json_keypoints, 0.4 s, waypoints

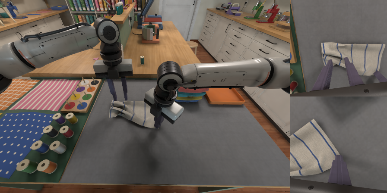R 390 -55 834, 3 3 -100, -71 -70 -5, 0. L 486 109 907, -7 -1 -100, 10 -99 0, 36. Base. Head 0 46. Camera 151 0 1255, 70 0 -72, 0 -100 0
{"right": {"points": [385.8, -58.4, 953.9, 397.1, -47.8, 834.4, 382.9, -61.9, 833.5]}, "left": {"points": [493.6, 110.1, 1026.5, 488.5, 81.6, 906.8, 482.6, 137.1, 906.8]}, "base": [0.0, 0.0, 0.000], "head": [-0.001, 0.798]}

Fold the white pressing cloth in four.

{"right": {"points": [386.0, -58.5, 952.8, 397.2, -47.8, 833.4, 383.1, -61.9, 832.4]}, "left": {"points": [487.6, 115.1, 1025.6, 488.5, 87.0, 905.7, 473.4, 140.7, 905.9]}, "head": [-0.001, 0.800]}
